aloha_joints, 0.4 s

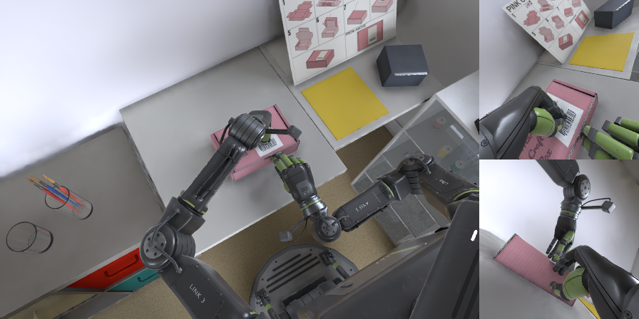R joints 35 25 -93 115 -61 -94 91, 430 -33 44, 85 -3 -53, 53 -1 85, 19, tips 16 30 125, 23 64 125, 6 64 125, -10 40 66, -21 39 59. L joints 69 20 -70 93 60 -71 35, 500 -34 79, -17 -7 -98, -81 58 10, 0, tips 14 -40 124, 21 -47 125, 4 -48 124, -12 -49 121, -28 -53 109. Torso joints 389. Base. Camera 176 209 903, 34 -17 -92, -49 -87 -2
[1.201, 0.349, -1.227, 1.621, 1.047, -1.248, 0.614, 0.00, 0.014, -0.040, 0.124, 0.021, -0.047, 0.125, 0.004, -0.048, 0.124, -0.012, -0.049, 0.121, -0.028, -0.053, 0.109, 0.604, 0.432, -1.616, 2.006, -1.069, -1.638, 1.580, 0.20, 0.016, 0.030, 0.125, 0.023, 0.064, 0.125, 0.006, 0.064, 0.125, -0.010, 0.040, 0.066, -0.021, 0.039, 0.059, 0.389, 0.000, 0.000, 0.000]

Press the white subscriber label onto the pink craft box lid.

[1.174, 0.379, -1.237, 1.736, 1.020, -1.280, 0.685, 0.00, 0.016, -0.051, 0.120, 0.021, -0.044, 0.123, 0.004, -0.048, 0.124, -0.012, -0.051, 0.122, -0.028, -0.053, 0.109, 0.605, 0.432, -1.616, 2.006, -1.068, -1.638, 1.580, 0.20, 0.015, 0.030, 0.125, 0.023, 0.063, 0.125, 0.006, 0.064, 0.125, -0.010, 0.040, 0.066, -0.021, 0.039, 0.059, 0.389, 0.000, 0.000, 0.000]
